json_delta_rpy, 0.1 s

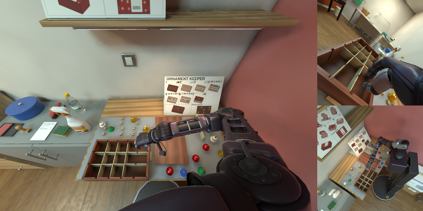R 337 -12 123, 6 12 -99, 34 93 14, 15, tips 12 26 104, 20 53 105, 5 53 105, -9 33 55, -18 32 50. Base. Head -20 50. Camera 123 -29 703, 60 -22 -77, -34 -94 0

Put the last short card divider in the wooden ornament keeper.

{"arm": {"position": {"x": 1.9, "y": -27.1, "z": -0.3}, "rotation": {"roll": -0.2, "pitch": 0.0, "yaw": 0.0}, "grip": 0.19}}
